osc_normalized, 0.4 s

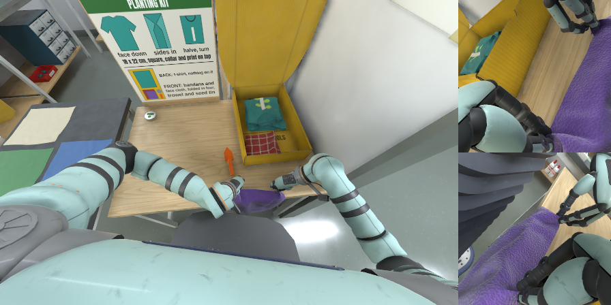R 302 -154 808, 0 0 -100, -12 99 0, 0, tips 11 34 105, 18 41 105, 3 40 104. L 280 4 818, 0 0 -100, -92 39 0, 0, tips 12 -31 105, 18 -43 106, 4 -42 105. Base. Head 7 55. Camera 98 7 1412, 50 7 -86, 12 -99 -1

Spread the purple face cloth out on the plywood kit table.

[-0.010, 0.167, 0.012, 0.000, -0.009, -0.095, 1.00, 0.000, 0.000, 0.000, 0.000, 0.000, 0.000, 0.000, 0.000, 0.000, -0.061, 0.171, 0.003, 0.000, 0.000, 0.000, 1.00, 0.000, 0.000, 0.000, 0.000, 0.000, 0.000, 0.000, 0.000, 0.000, 0.000, 0.000, 0.000, 0.000, 0.000]
